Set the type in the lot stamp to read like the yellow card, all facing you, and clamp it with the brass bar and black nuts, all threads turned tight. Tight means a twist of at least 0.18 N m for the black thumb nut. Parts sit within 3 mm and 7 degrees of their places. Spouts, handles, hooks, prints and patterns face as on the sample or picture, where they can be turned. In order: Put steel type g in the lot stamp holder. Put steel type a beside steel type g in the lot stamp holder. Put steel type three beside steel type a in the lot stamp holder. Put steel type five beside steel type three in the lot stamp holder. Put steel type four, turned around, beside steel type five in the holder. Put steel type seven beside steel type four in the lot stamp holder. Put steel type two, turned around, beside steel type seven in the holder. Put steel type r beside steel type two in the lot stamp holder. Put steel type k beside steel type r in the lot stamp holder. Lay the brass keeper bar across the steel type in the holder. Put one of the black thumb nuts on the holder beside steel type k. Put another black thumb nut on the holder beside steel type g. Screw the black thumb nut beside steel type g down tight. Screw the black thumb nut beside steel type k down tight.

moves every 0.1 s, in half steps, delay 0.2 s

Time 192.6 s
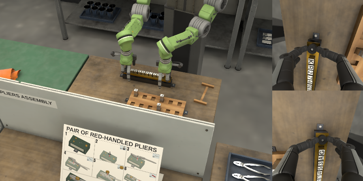C545 R482817602503599511524489596020t518496642i518532648m482560647r482440647e502764668 L533818584503599511475512404020t519502641i518467648m482440647r482560647e583768633

hold
hold
R504498499497508500500 L501500502500506500500
R503498498497514500500 L501500502500512500500
R503500498500514500500 L501498504500516500500
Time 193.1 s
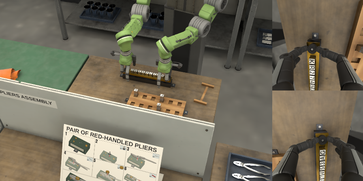C545 R482817601503599511530489595019t518497642i518532648m482560647r482440647e502764668 L533818585503599511470511405020t519502641i518467648m482440647r482560647e583768634

R503500498500514500500 L501498504500516500500
R503500498499516498500 L501500502500514500500
R503500498499516498500 L501500502498514501500
R502500499500516500500 L502500503498516501500
R502498499500514500500 L502500503500514500500
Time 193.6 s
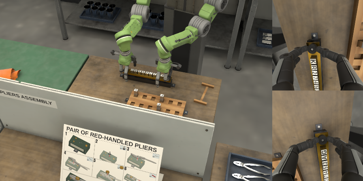C545 R482817601504599510541489591020t518496642i518532648m482560647r482440647e501765668 L533818585505599511459512410020t519502641i518467648m482440647r482560647e582767634

R502500499 L501500502500510500500
hold
R503498500498502501500
hold
hold
